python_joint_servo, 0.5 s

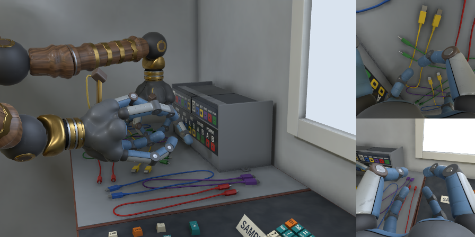R joints 80 87 -137 131 -58 -52 -98, 646 -303 1008, 96 25 -9, 12 -70 -71, 55, tips 0 -37 179, 37 0 179, 0 37 179, -37 0 179. L joints -60 66 83 88 -68 -96 5, 708 62 882, -2 3 -100, -87 -49 1, 21, tips 0 20 163, 146 0 157, 0 -20 162, -144 0 159. Torso joints 341. Base. Camera 460 -1056 1209, 27 93 -23, 96 -29 -3
right.servo_j([1.392, 1.515, -2.390, 2.280, -1.006, -0.914, -1.711])
right.gripper.move(0.055)
right.move_thumb(0.000, -0.037, 0.179)
right.move_index(0.037, 0.000, 0.179)
right.move_middle(0.000, 0.037, 0.179)
right.move_ring(-0.037, 0.000, 0.179)
left.servo_j([-1.052, 1.154, 1.448, 1.532, -1.189, -1.669, 0.081])
left.gripper.move(0.021)
left.move_thumb(0.000, 0.020, 0.163)
left.move_index(0.146, 0.000, 0.157)
left.move_middle(0.000, -0.020, 0.162)
left.move_ring(-0.144, 0.000, 0.159)
torso.move(0.341)
base.move(0.000, 0.000, 0.000)

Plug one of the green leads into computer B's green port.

right.servo_j([1.392, 1.515, -2.390, 2.280, -1.007, -0.914, -1.711])
left.servo_j([-1.045, 1.169, 1.430, 1.489, -1.164, -1.663, 0.063])
left.move_middle(0.000, -0.021, 0.163)
left.move_ring(-0.147, 0.000, 0.157)
